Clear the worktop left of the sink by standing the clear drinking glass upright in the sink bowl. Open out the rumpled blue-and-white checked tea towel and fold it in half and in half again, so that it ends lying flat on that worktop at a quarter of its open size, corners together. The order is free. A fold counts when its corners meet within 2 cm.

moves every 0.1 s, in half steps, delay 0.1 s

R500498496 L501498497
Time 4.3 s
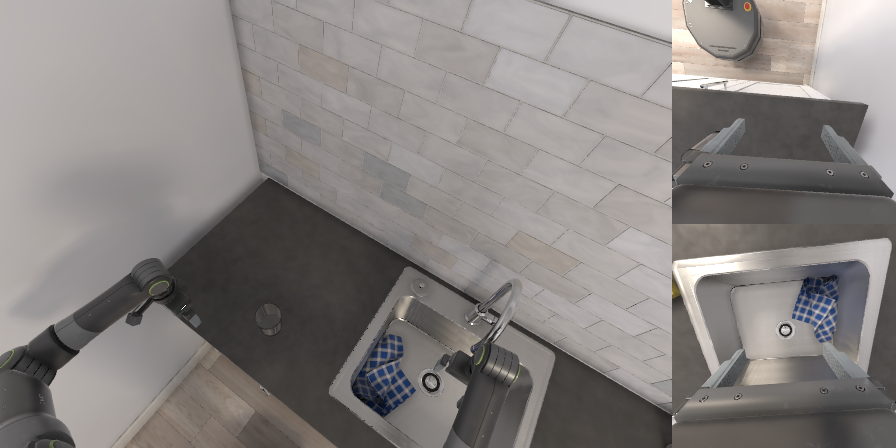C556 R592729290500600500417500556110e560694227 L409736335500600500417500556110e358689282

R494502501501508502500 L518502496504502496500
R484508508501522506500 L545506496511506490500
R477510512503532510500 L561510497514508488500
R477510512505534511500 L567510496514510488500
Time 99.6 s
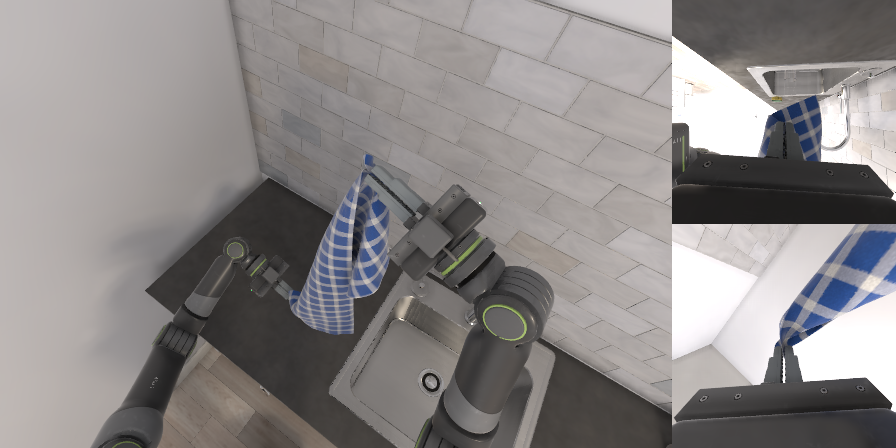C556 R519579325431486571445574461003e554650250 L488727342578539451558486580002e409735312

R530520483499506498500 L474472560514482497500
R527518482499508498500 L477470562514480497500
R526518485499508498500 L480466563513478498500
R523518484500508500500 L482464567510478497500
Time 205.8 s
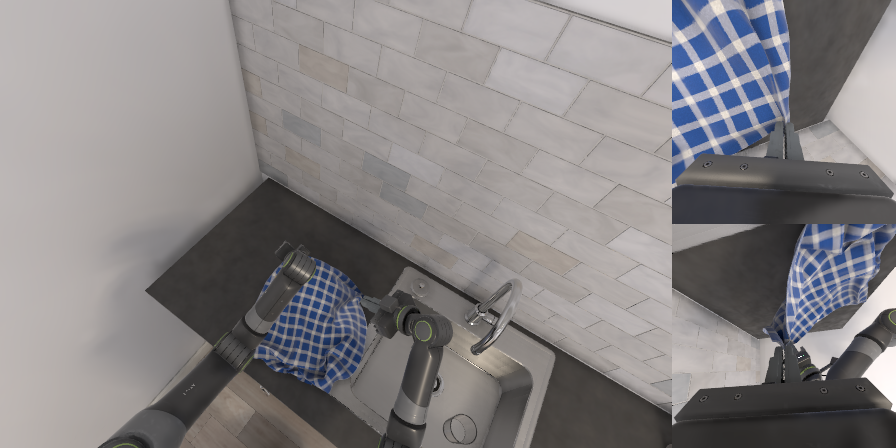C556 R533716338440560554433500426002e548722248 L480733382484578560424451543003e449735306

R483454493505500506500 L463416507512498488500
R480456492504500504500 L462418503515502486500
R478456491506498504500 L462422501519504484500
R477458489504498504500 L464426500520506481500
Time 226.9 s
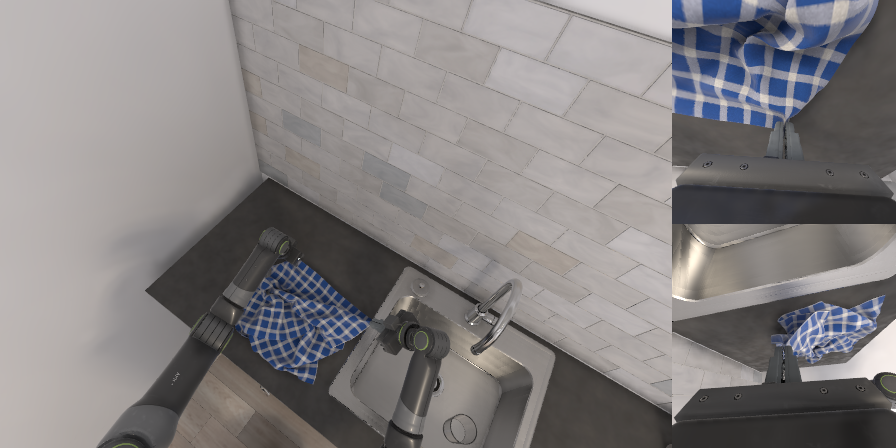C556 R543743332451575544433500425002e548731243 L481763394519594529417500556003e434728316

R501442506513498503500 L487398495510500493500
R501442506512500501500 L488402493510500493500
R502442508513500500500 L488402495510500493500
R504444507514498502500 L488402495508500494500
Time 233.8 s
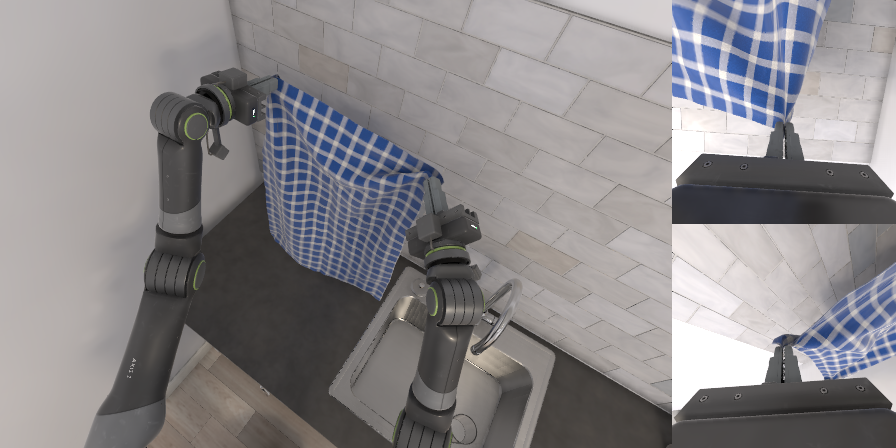C556 R551615354496492600440580504002e551678258 L477604404554523581417500556003e433652324

R473552455484486512500 L473552455485500510500
R463548438485484514500 L463548438481500512500
R457546432483482515500 L458544429481500512500
R457546432483482515500 L457544430482500513500
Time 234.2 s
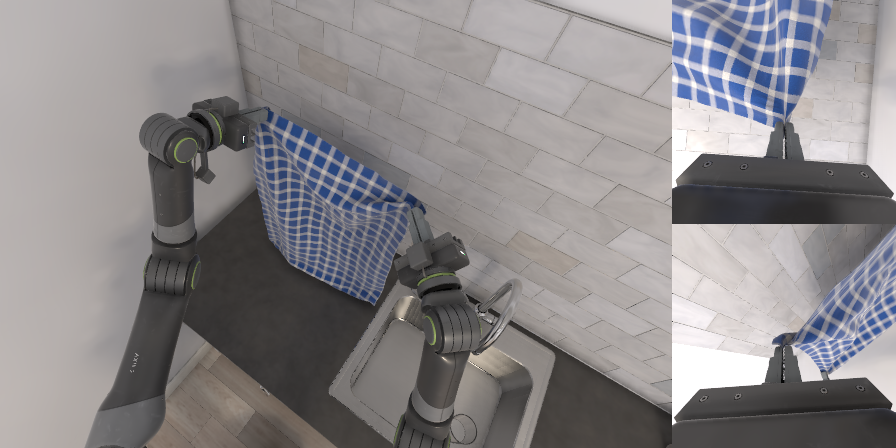C556 R544627344485503599433573488002e554689256 L470616394552536578417500555003e428662327

R458546434483482515500 L458546434484502512500
R459550435483482515500 L459548435485502510500
R459554435483482515500 L458552434487502506500
R458556434480484514500 L458556434488502504500
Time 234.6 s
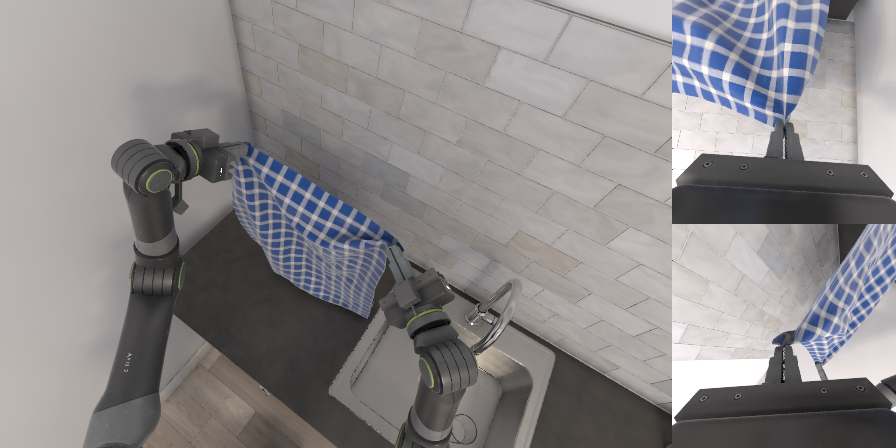C556 R534640328470514594428561468002e556701253 L460628378549550572417500556003e415670329

R458560434479484512500 L457560434487504502500
R459562435481484512500 L459562435485504501500
R460564437481484512500 L460564437484504503500
R461566439479486512500 L462564436483504506500
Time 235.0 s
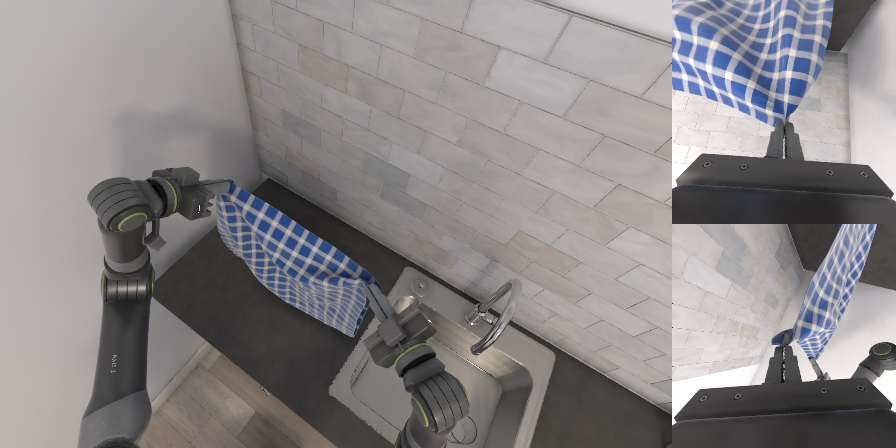C556 R526652316459523588427550453002e556708250 L452641366549556567418504557003e400676327

R461566439479486512500 L462564436481502507500
R460566437481484512500 L459562435482502509500
R460564437481484512500 L459562435485502510500
R465558442481486512500 L464558440485502510500
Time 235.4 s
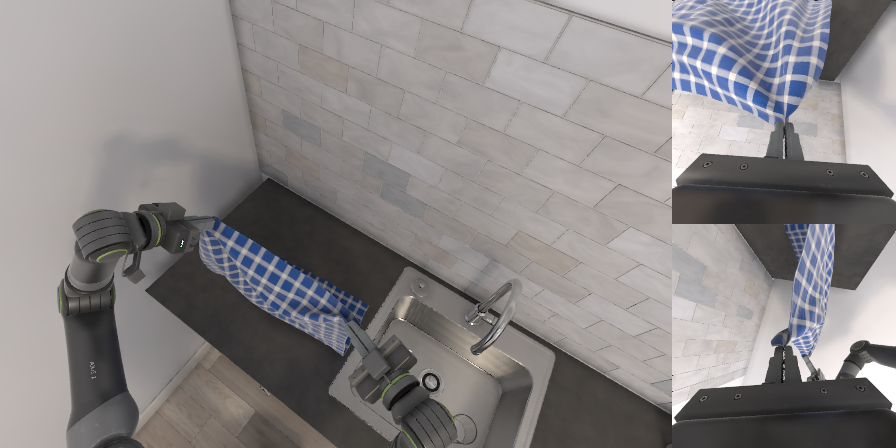C556 R517667303448531579429536439002e554720247 L443656353546567558418506558003e380679320

R478536464488492508500 L477534462489502505500
R494512487 L493510486
L503500496498500501500
hold
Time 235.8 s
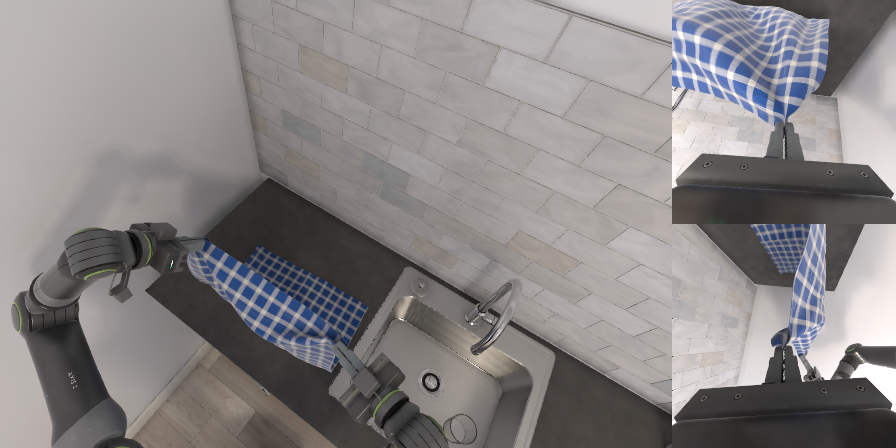C556 R513674297442534574431528433002e551727244 L439662347544572554419506558003e366676311

hold
R499496494
hold
R499496494 L496498497
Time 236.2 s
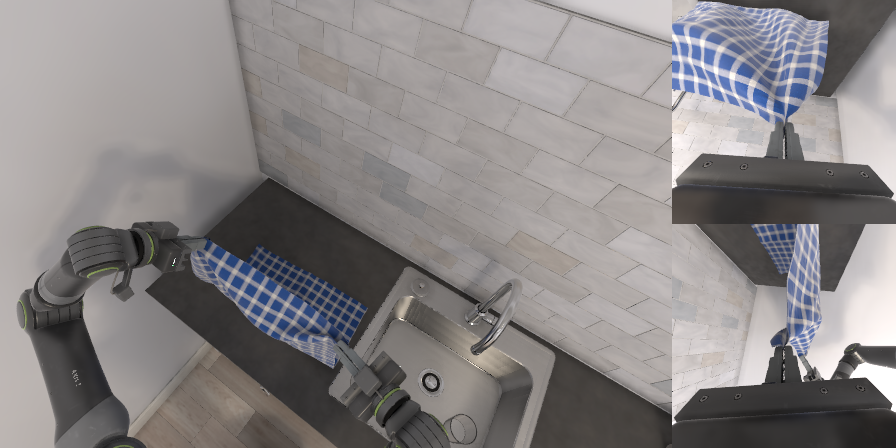C556 R513674297442534574431528433002e551727244 L439662347544572554418506558003e367676312

R500496496 L497498499
hold
hold
hold
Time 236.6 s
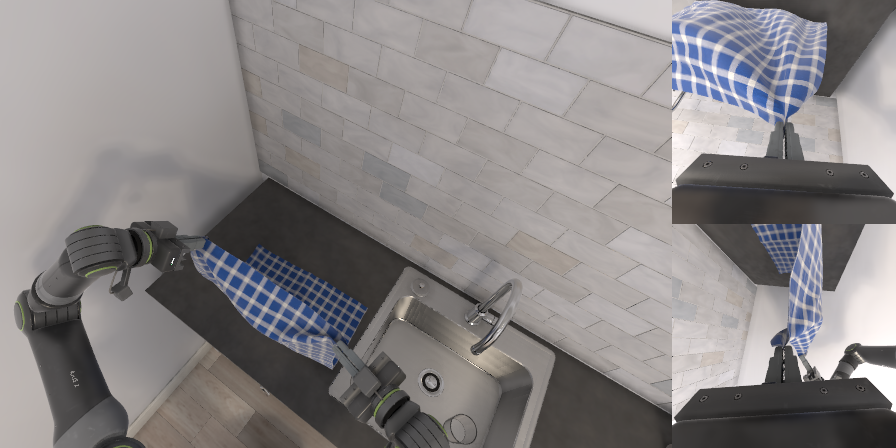C556 R513674297442534574431528433002e551726245 L439662347544572554418506558003e366676311

hold
hold
hold
hold
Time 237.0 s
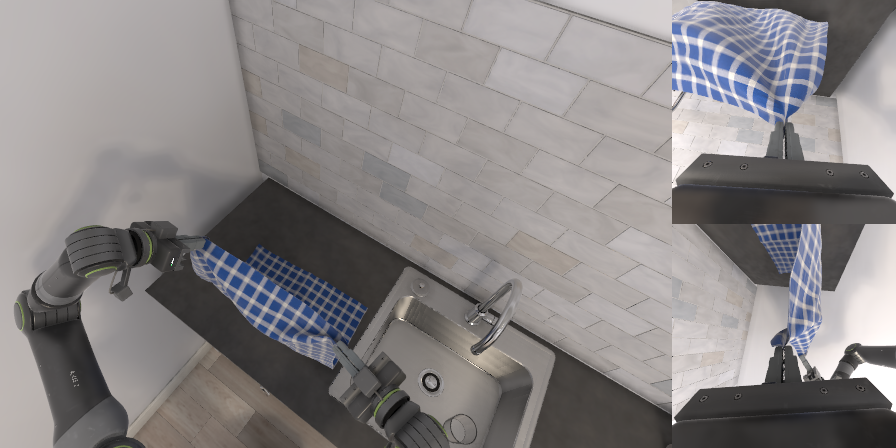C556 R513674297442534574431528433002e551726245 L439662347544572554418506558003e366676311

hold
hold
hold
hold
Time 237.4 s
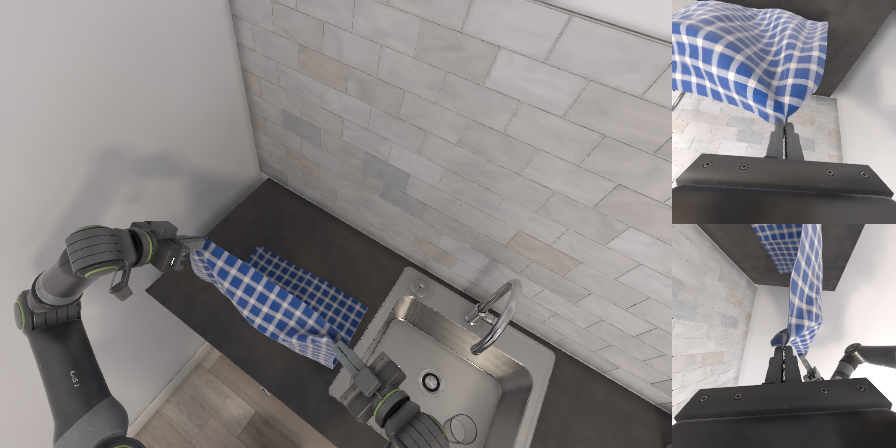C556 R513674297442534574431528433002e551726245 L439662347544572554418506558003e366676311

hold
hold
hold
R489534492493496504500 L488534488491500509500
R480568487487492504500 L476570483480500519500
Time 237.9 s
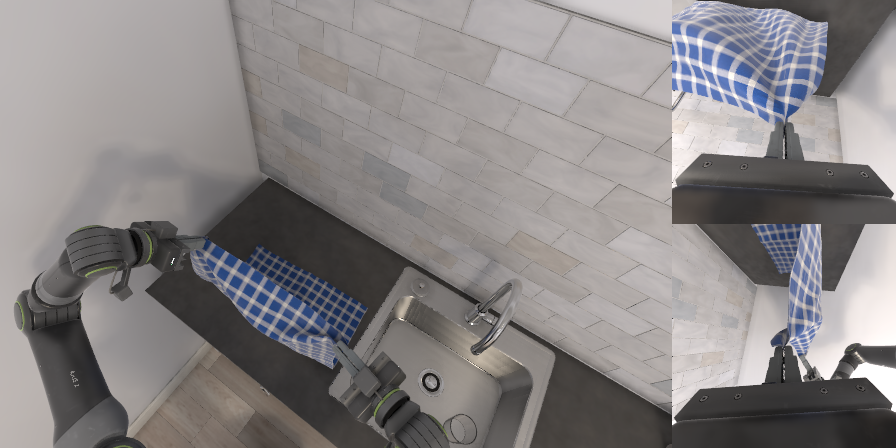C556 R513675297442534574431528433002e551726245 L438663347543573553418506558003e366676311

R478580486487492504500 L471582481477500520500
R478580486485492505500 L472582480477500520500
R479580484485492505500 L474582479477500520500
R481580485485492505500 L475582481480500519500
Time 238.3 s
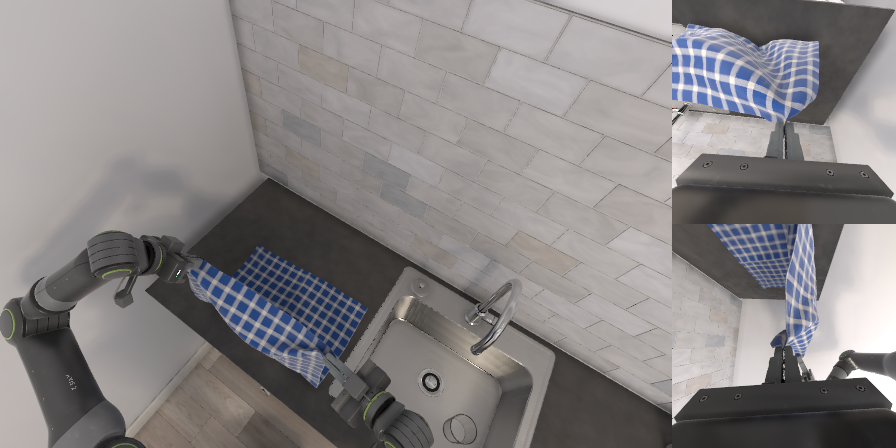C556 R508693295436540566435517426002e539739240 L432682344530587539418504557003e361678307

R483578488486490507500 L476580483482498518500
R485576492484490508500 L479578488486498516500
R495572509482492509500 L493576508
R508568525482494504500 L510574529
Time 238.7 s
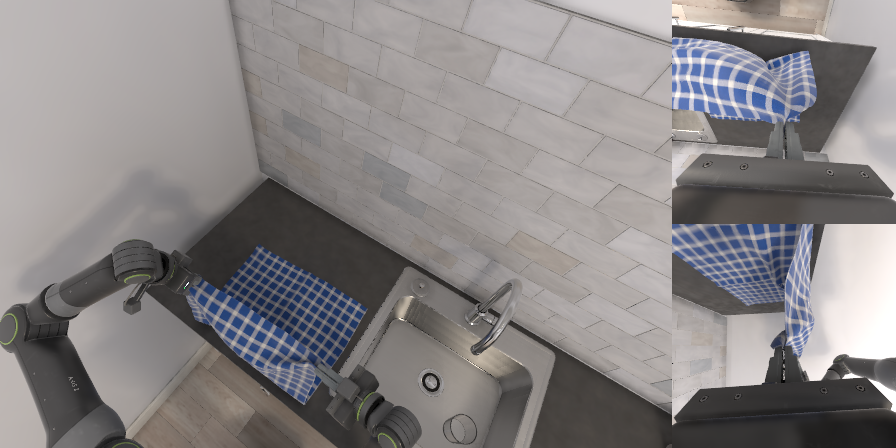C556 R504710293429543556439504421002e527750233 L428700342519594528417500556003e358683305

R519564539482496500500 L520572546502498499500
R527562549484500495500 L527570556502496499500
R527560551487504491500 L531568558
R527558549488506486500 L531568558500498500500
